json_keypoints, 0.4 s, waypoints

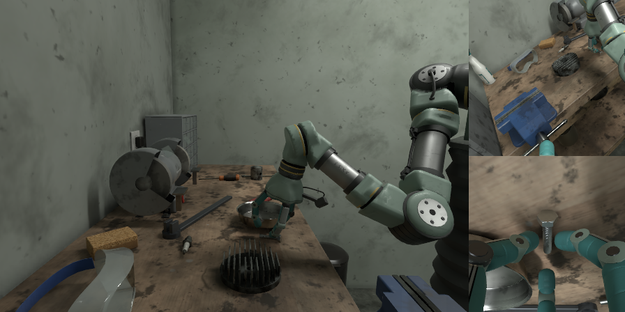R 402 -443 912, 10 -25 -96, 99 -10 13, 31, tips 0 -17 147, 15 9 147, -31 18 147. L 408 50 1155, 32 -94 -12, -94 -33 12, 142, tips 0 82 147, 71 -41 147, -71 -41 147. Camera 909 -22 1209, -66 -73 -17, -75 67 1
{"right": {"points": [389.4, -413.3, 1027.6, 377.0, -440.2, 908.6, 426.8, -445.5, 915.3], "thumb": [0.0, -17.2, 146.7], "index": [14.9, 8.6, 146.8], "middle": [-30.9, 17.6, 146.8]}, "left": {"points": [370.2, 163.1, 1169.4, 332.6, 23.4, 1164.3, 484.3, 77.2, 1145.4], "thumb": [0.0, 82.0, 146.6], "index": [71.1, -41.0, 146.5], "middle": [-71.1, -41.0, 146.5]}}

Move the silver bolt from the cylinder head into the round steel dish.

{"right": {"points": [389.3, -413.9, 1014.4, 376.3, -439.7, 895.2, 426.6, -445.1, 901.8], "thumb": [0.0, -17.6, 146.6], "index": [14.9, 8.8, 146.8], "middle": [-31.0, 17.4, 147.0]}, "left": {"points": [370.0, 163.2, 1169.4, 332.4, 23.4, 1164.3, 484.1, 77.3, 1145.6]}}
